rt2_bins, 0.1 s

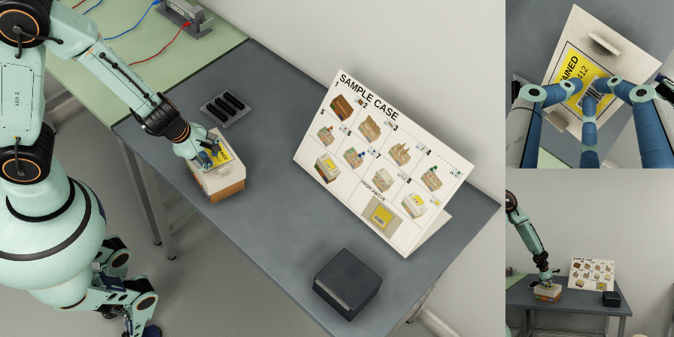R 362 -160 118, 41 -4 -91, -90 10 -42, 17, tips 0 -18 146, 15 7 146, -14 7 146. Base. Camera -41 -926 1217, 35 48 -80, 80 -60 -1

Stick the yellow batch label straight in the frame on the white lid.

0 128 128 128 128 128 128 210 128 128 128 129 128 128 128 128 128 128 128 128
